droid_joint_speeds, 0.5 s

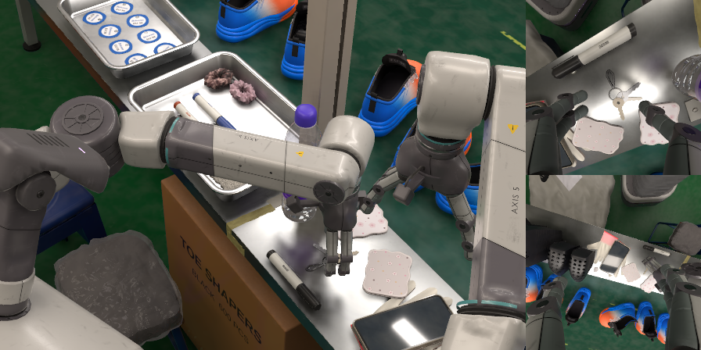R joints 162 56 -108 81 -67 116 116, 583 -347 311, 0 0 -100, 0 100 0, 126, tips 0 -75 146, 12 74 147, -12 74 147. L joints 122 -13 -91 59 99 -92 -69, 675 -174 46, -1 0 -100, 77 64 0, 71, tips 0 45 145, 12 -44 146, -12 -44 146. Torso joints 60. Camera -162 -609 1182, 57 40 -72, 59 -81 2

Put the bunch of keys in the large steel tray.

[0.00, 0.00, 0.00, 0.00, 0.00, 0.00, 0.00, 0.00, 0.000, 0.000, 0.000, 0.000, 0.000, 0.000, 0.000, 0.000, 0.000, -0.03, 0.01, -0.01, 0.02, -0.03, 0.02, 0.71, 0.67, 0.000, -0.024, -0.021, 0.000, 0.020, -0.023, 0.000, 0.022, -0.022, 0.000]
